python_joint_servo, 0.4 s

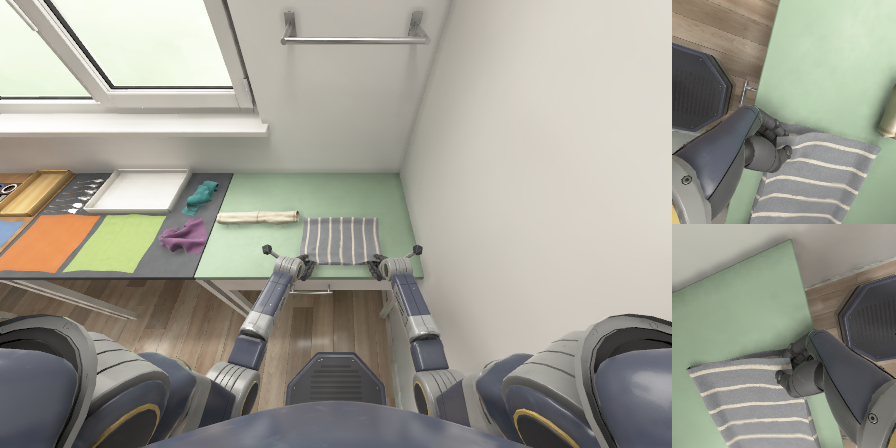R joints -26 4 22 69 0 -46 148, 511 -159 839, 79 39 -47, -30 -42 -85, 0, tips 16 43 122, 22 57 125, 4 58 125, -12 52 122, -27 55 109. L joints -22 6 10 67 -4 -47 159, 511 118 838, 79 -39 -48, 31 -42 85, 0, tips 16 -45 122, 21 -57 125, 5 -56 124, -13 -52 122, -27 -55 109. Torso joints 780. Base. Head 0 54. Camera 106 0 1631, 58 0 -81, 0 -100 0
right.servo_j([-0.448, 0.076, 0.376, 1.202, -0.006, -0.802, 2.589])
right.gripper.move(0.000)
right.move_thumb(0.016, 0.043, 0.122)
right.move_index(0.022, 0.057, 0.125)
right.move_middle(0.004, 0.058, 0.125)
right.move_ring(-0.012, 0.052, 0.122)
right.move_little(-0.027, 0.055, 0.109)
left.servo_j([-0.392, 0.101, 0.175, 1.176, -0.076, -0.816, 2.770])
left.gripper.move(0.000)
left.move_thumb(0.016, -0.045, 0.122)
left.move_index(0.021, -0.057, 0.125)
left.move_middle(0.005, -0.056, 0.124)
left.move_ring(-0.013, -0.052, 0.122)
left.move_little(-0.027, -0.055, 0.109)
torso.move(0.780)
base.move(0.000, 0.000, 0.000)
head.move(0.000, 0.948)

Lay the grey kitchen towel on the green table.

right.servo_j([-0.448, 0.075, 0.375, 1.183, -0.005, -0.782, 2.590])
right.move_thumb(0.017, 0.054, 0.118)
right.move_index(0.020, 0.048, 0.122)
right.move_middle(0.004, 0.053, 0.123)
left.servo_j([-0.391, 0.099, 0.175, 1.161, -0.076, -0.799, 2.770])
left.move_thumb(0.017, -0.055, 0.118)
left.move_index(0.020, -0.048, 0.122)
left.move_middle(0.005, -0.053, 0.123)
